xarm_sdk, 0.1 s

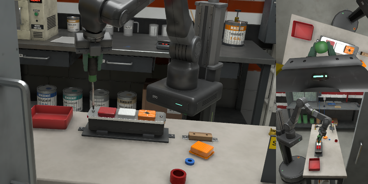R 598 -43 239, -25 -31 -92, -81 59 2, 32. Base. Camera 1318 695 546, -75 -56 -36, -62 79 5
arm.set_servo_cartesian([597.6, -43.1, 238.6, 178.6, -23.1, -125.3])
arm.set_gripper_position(251)
base.move(0.0, 0.0, 0.0)

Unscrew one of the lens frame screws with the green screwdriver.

arm.set_servo_cartesian([596.6, -44.3, 237.9, 179.1, -23.1, -138.5])
arm.set_gripper_position(0)
base.move(0.0, 0.1, 0.0)
